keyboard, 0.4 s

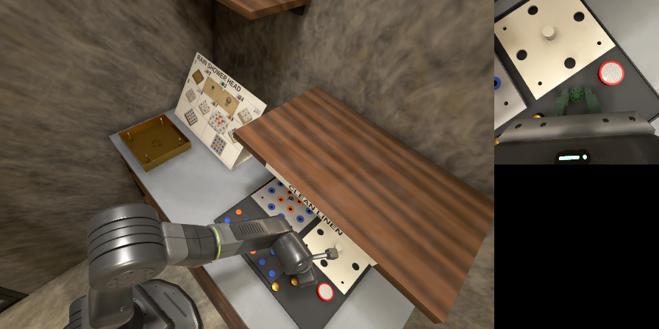R 262 773 194, 44 90 8, 19 0 -98, 30. Base. Camera 803, 8 79 60, 100 -10 0

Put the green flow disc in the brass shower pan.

> s1 x30
